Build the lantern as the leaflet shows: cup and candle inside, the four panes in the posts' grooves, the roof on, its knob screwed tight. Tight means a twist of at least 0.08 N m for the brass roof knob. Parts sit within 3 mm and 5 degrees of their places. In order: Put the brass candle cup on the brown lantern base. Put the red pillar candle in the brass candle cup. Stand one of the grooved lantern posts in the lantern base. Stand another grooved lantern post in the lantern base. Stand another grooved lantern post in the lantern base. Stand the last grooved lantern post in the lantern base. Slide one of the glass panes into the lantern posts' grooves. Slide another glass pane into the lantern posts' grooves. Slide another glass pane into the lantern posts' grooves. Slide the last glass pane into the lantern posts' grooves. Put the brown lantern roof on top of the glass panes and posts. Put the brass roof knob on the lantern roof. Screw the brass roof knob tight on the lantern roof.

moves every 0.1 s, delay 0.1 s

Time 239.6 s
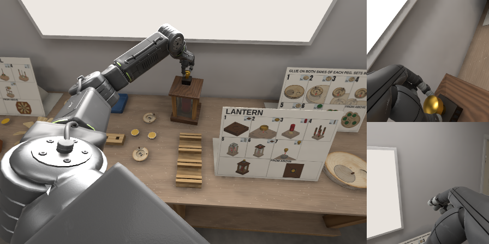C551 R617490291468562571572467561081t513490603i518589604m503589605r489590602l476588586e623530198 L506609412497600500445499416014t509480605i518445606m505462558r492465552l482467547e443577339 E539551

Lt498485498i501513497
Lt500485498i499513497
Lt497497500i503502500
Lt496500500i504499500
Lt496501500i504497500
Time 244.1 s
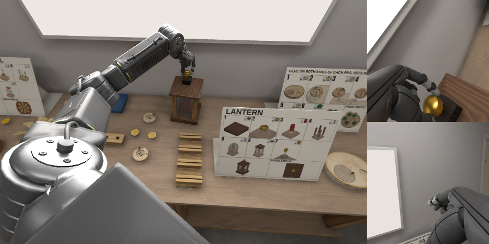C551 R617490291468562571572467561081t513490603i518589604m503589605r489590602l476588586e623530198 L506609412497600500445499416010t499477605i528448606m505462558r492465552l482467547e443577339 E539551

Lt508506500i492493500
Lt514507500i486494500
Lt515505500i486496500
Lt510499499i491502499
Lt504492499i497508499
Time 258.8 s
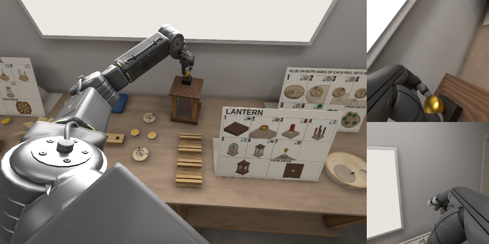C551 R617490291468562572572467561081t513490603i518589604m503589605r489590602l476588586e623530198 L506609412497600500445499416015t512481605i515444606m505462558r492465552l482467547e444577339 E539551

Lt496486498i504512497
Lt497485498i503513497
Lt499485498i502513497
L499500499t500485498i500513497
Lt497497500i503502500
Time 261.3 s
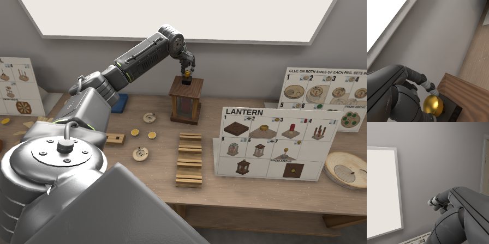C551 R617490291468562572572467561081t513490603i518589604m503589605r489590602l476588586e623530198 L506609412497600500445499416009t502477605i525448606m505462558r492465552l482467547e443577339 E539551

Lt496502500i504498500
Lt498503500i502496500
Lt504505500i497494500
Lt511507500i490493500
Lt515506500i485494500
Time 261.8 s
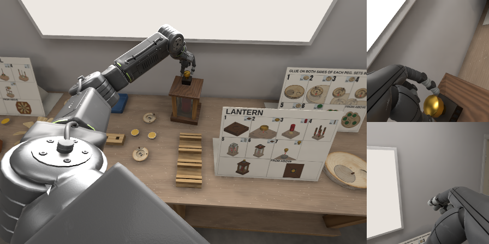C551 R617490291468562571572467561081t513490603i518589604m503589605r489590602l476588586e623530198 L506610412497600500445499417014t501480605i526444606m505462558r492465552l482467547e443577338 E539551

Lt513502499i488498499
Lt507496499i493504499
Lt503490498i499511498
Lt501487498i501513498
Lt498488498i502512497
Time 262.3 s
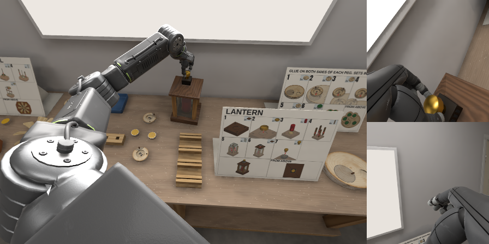C551 R617490291468562571572467561081t513490603i518589604m503589605r489590602l476588586e623530198 L506609412497600500445499417015t515481604i513444605m505462558r492465552l482467547e443577338 E539551

Lt497489498
Lt496488498i503511497
Lt496488498i504512497
Lt496487498i505512497
Lt496486498i504513497
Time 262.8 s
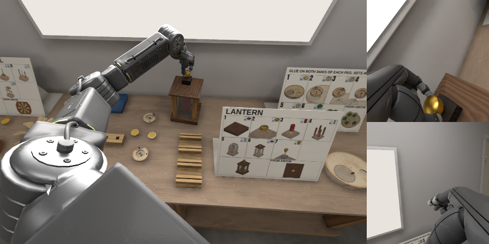C551 R617490291468562571572467561081t513490603i518589604m503589605r489590602l476588586e623530198 L506609412497600500445499416014t509480605i517444606m505462558r492465552l482467547e443577339 E539551

Lt497485498i503513497
Lt499485498i502513497
Lt501485498i500513497
Lt497498500i503502500
Lt496501500i504498500
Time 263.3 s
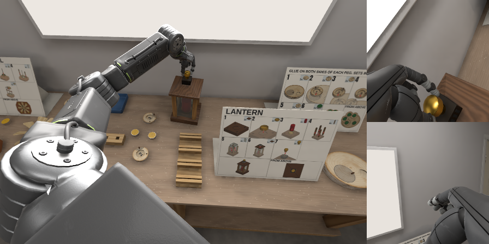C551 R617490291468562572572467561081t513490603i518589604m503589605r489590602l476588586e623530198 L506609412497600500445499416008t501476605i526449606m505462558r492465552l482467547e443577339 E539551

Lt497502500i503497500
Lt501504500i499495500
Lt508506500i492493500
Lt514507500i486494500
Lt515505500i486496500
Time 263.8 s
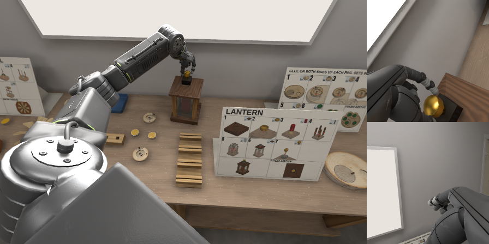C551 R617490291468562571572467561081t513490603i518589604m503589605r489590602l476588586e623530198 L506610412497600500445499417018t506482605i521441606m505462558r492465552l482467547e443577338 E539551

Lt510499499i491502499
Lt504492499i497508499
Lt501487498i501513498
Lt498488498i502513497
Lt497489498
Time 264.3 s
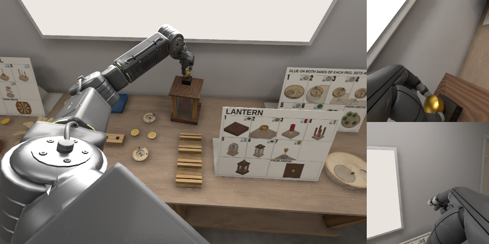C551 R617490291468562571572467561081t513490603i518589604m503589605r489590602l476588586e623530198 L506609412497600500445499417015t515481605i513444606m505462558r492465552l482467547e443577338 E539551

Lt497489498i503511497
Lt496488498
Lt496487498i504512497
Lt496486498i504512497
Lt497485498i504513497
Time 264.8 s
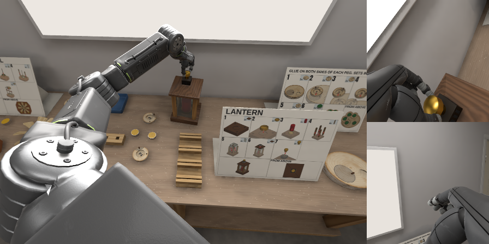C551 R617490291468562571572467561081t513490603i518589604m503589605r489590602l476588586e623530198 L506609412497600500445499416014t508480605i519445606m505462558r492465552l482467547e443577339 E539551

Lt498485498i502513497
Lt500485498i501513497
Lt496497500i503503500
Lt496500500i504500500
Lt496502500i503497500
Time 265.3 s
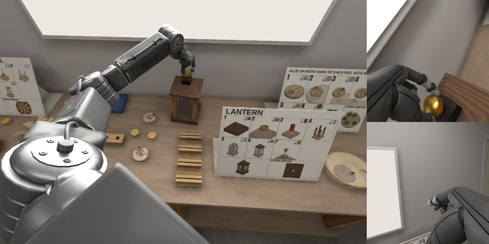C551 R617490291468562572572467561081t513490603i518589604m503589605r489590602l476588586e623530198 L506609412497600500445499416009t500477605i527448606m505462558r492465552l482467547e443577339 E539551

Lt499503500i501496500
Lt505505500i495494500
Lt512506500i488493500
Lt516505500i486495500
Lt512502499i489499499
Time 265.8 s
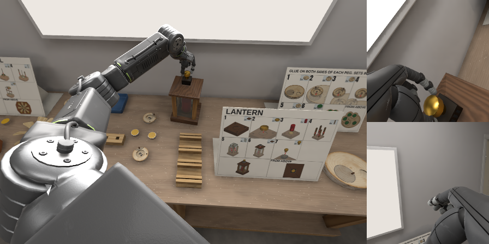C551 R617490291468562571572467561081t513490603i518589604m503589605r489590602l476588586e623530198 L506610412497600500445499417018t506482605i521441606m505462558r492465552l482467547e443577338 E539551

Lt507495499i495506499
Lt502489498i499512498
Lt501487498i501513498
Lt498489498
Lt497489498i503511497
Lt496488498i504512497
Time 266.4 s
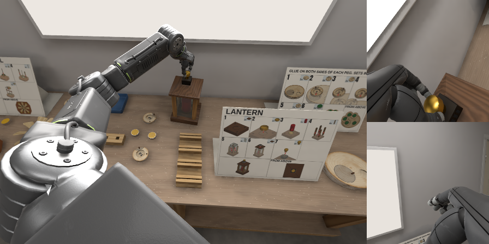C551 R617490291468562571572467561081t513490603i518589604m503589605r489590602l476588586e623530198 L506609412497600500445499417015t515481605i513444606m505462558r492465552l482467547e443577339 E539551

Lt496488498i505512497
Lt496486498i504512497
Lt496485498i503513497
Li502513497
Lt499485498i500513497
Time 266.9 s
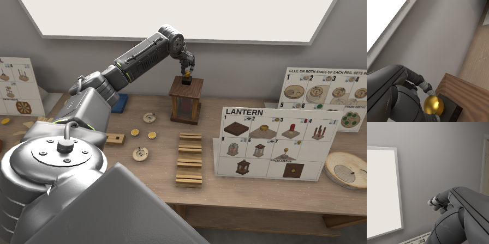C551 R617490291468562572572467561081t513490603i518589604m503589605r489590602l476588586e623530198 L506609412497600500445499416012t506479605i522446606m505462558r492465552l482467547e443577339 E539551

Lt501485498i499513496
Lt497498500i503501500
Lt496501500i504498500
Lt498503500i503496500
L499500499t502505500i498494500
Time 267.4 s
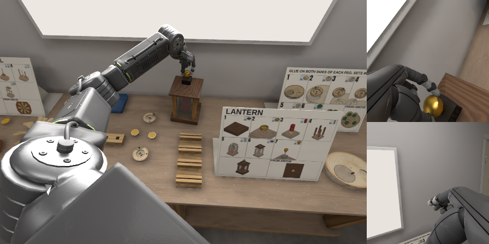C551 R617490291468562571572467561081t513490603i518589604m503589605r489590602l476588586e623530198 L506609412497600500445499416010t499477605i528447606m505462558r492465552l482467547e443577339 E539551

Lt510507500i491493500
Lt515506500i486494500
Lt514503500i487498500
Lt508498499i492503499
Lt503491498i497510498
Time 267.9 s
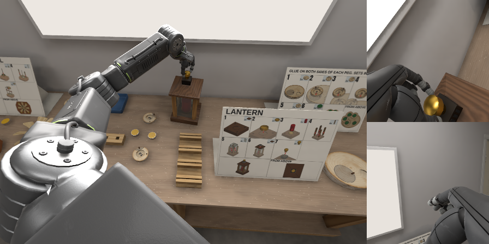C551 R617490291468562571572467561081t513490603i518589604m503589605r489590602l476588586e623530198 L506610412497600500445499417020t514484605i514440606m505462558r492465552l482467547e443577338 E539551

Lt501487498i501513498
Lt498488498i502512497
hold
Lt497489498i503511497
Lt497488498i504512497
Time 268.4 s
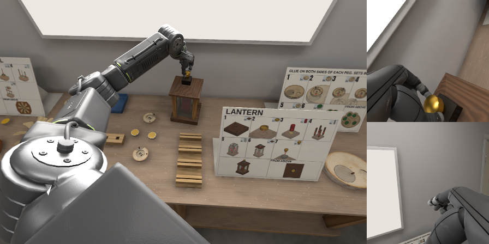C551 R617490291468562571572467561081t513490603i518589604m503589605r489590602l476588586e623530198 L506610412497600500445499417015t514481605i513444605m505462558r492465552l482467547e443577338 E539551

Lt496488498i504512497
Lt497487498i504512497
Lt497486498i502513497
Li501513497
Lt500486498i500513497
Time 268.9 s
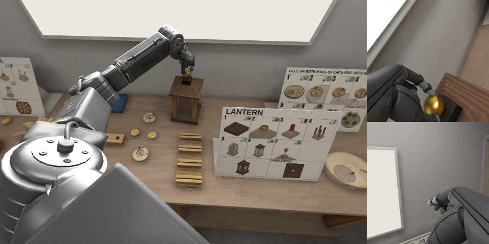C551 R617490291468562571572467561081t513490603i518589604m503589605r489590602l476588586e623530198 L506609412497600500445499416013t507479605i521445606m505462558r492465552l482467547e443577339 E539551

Lt498498500i503502500
Lt496501499i503498499
Lt496502499i503497499
L500500499t500503499i500496499
Lt506504500i495495500
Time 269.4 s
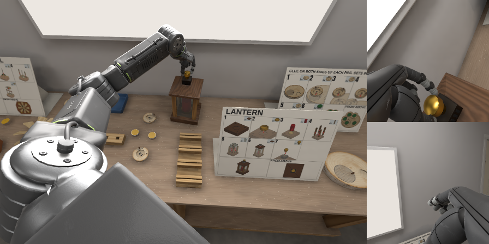C551 R617490291468562571572467561081t513490603i518589604m503589605r489590602l476588586e623530198 L506610412497600500445499416014t502480604i526444605m505462558r492465552l482467547e443577338 E539551

Lt511504500i490496500
Lt512503500i488498500
Lt508499500i492502500
Lt504493499i497507499
Lt501488498i500512498
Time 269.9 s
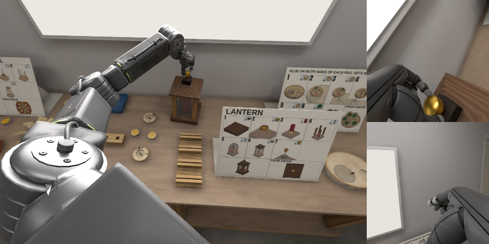C551 R617490291468562571572467561081t513490603i518589604m503589605r489590602l476588586e623530198 L506610412497600500445499417020t514484604i513440605m505462558r492465552l482467547e443577338 E539551

Lt500487498i501513498
Lt498489498
Li502511497
Lt498489498
Lt498489498i503511497
hold
Lt497488498
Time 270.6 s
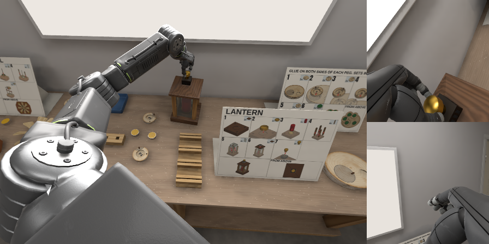C551 R617490291468562571572467561081t513490603i518589604m503589605r489590602l476588586e623530198 L506610412497600500445499416015t514481605i514444606m505462558r492465552l482467547e443577338 E539551

Li502511497
hold
hold
Lt498501500i502498500
Lt497504500i501496500
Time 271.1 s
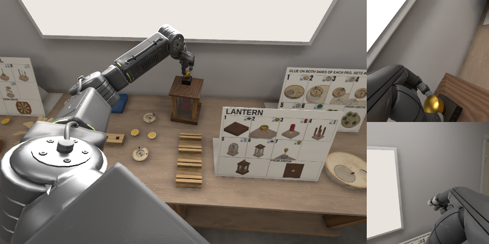C551 R617490291468562571572467561081t513490603i518589604m503589605r489590602l476588586e623530198 L506610412497600500445499416015t514481605i515444606m505462558r492465552l482467547e444577339 E539551

Lt498504500i501496500
L499499499t500503500i499497500
Lt503501500i497499500
Lt504500500i496500500
Lt503499500i497501500
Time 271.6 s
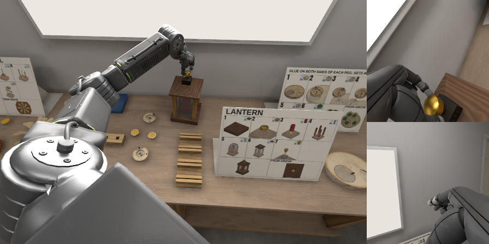C551 R617490291468562571572467561081t513490603i518589604m503589605r489590602l476588586e623530198 L506610412497600500445499417021t514485605i514439606m505462558r492465552l482467547e443577338 E539551

Lt502495499i499505499
Lt501489498i501511498
Lt500486498i501514498
Lt498488498i502512498
Lt497489498
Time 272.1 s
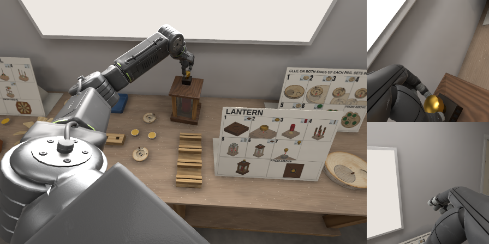C551 R617490291468562571572467561081t513490603i518589604m503589605r489590602l476588586e623530198 L506609412497600500445499417015t515481605i513444606m505462558r492465552l482467547e443577339 E539551

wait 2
Li502511497
hold
Lt497489498
Li502511497
hold
Lt499500500i501499500
Lt498503500i500496500
Lt498504500i500496500
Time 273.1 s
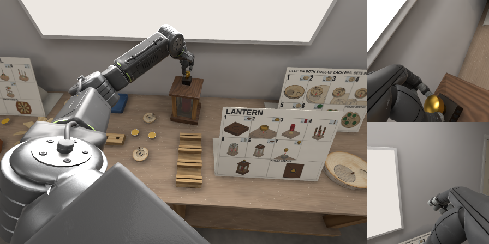C551 R617490291468562571572467561081t513490603i518589604m503589605r489590602l476588586e623530198 L506609412497600500445499416016t514482605i515443606m505462558r492465552l482467547e443577339 E539551

L500499499t499503499
Lt502502500i499498500
Li498499500
Lt503500500
Lt502496499i499504499
Lt501491499i500509499
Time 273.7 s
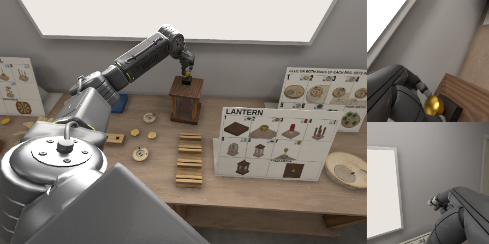C551 R617490291468562571572467561081t513490603i518589604m503589605r489590602l476588586e623530198 L507609412497600500445499417021t516484605i513440606m505462558r492465552l482467547e444577339 E539551

Lt500487498i501513497
Lt497488498i501512497
hold
L499499499i502511498
Lt498489498
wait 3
Li502511497
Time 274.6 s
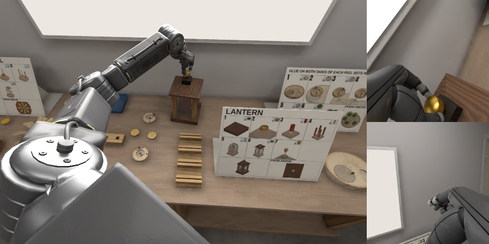C551 R617490291468562571572467561081t513490603i518589604m503589605r489590602l476588586e623530198 L506609412497600500445499416016t515481605i514444606m505462558r492465552l482467547e443577339 E539551

hold
Lt500489498
Lt500494499i501505498
Lt499501500i500498500
Lt499504500i500495500
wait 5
Lt499499500i499499500m500501503r500500502l500500501
Lt498499500r500501503l500501502
Lm500501503
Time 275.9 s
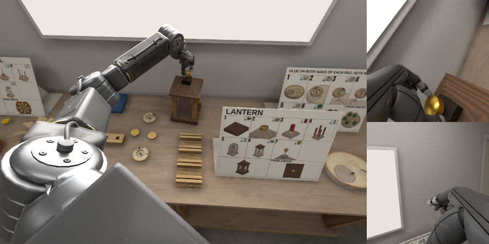C551 R617490291468562571572467561081t513490603i518589604m503589605r489590602l476588586e623530198 L506609412497600500445499417021t514485605i514439606m505463560r492465553l482467548e443577338 E539551

L500494498t499505500i499494500l500500501
L500486498t499511500i499488500l500500501
L499480498500500499500t500512500i499487500
L499477499500500497500i500491499
L499482499
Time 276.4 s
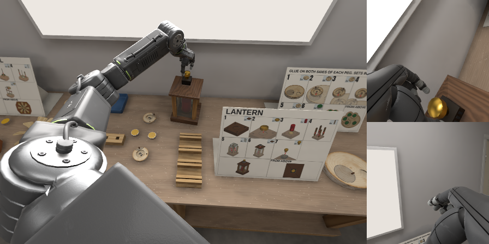C551 R617490291468562571572467561081t513490603i518589604m503589605r489590602l476588586e623530198 L507605412498600500445499417037t512494605i512426606m505463562r492466555l482467550e443575339 E539551

hold
hold
hold
hold
L499499498t500501500i500499501m500500502
Lt500504500i502495501m499498514
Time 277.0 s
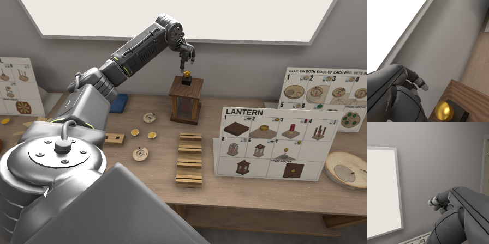C551 R617490291468562571572467561081t513490603i518589604m503589605r489590602l476588586e623530198 L507601412500600500445500417040t513497605i513424605m505463562r492466555l482468550e443575339 E539551

Lt500509500i505493501m499487531
Lt500511499i505491499m499460539
Lt500510498i505492498m501451528
Lm501463512
Lm501480501
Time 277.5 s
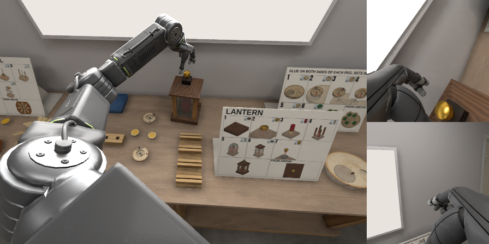C551 R617490291468562571572467561081t513490603i518589604m503589605r489590602l476588586e623530198 L506601412500600500445500417077t513509604i518415606m505423605r492466555l482468550e443575339 E539551

Lt500501500m500492500
hold
hold
L499503499t500498501i501499500m500501500
L499507499t500493502i501504500m500507500
L499510499t500488501i500510500m500512500
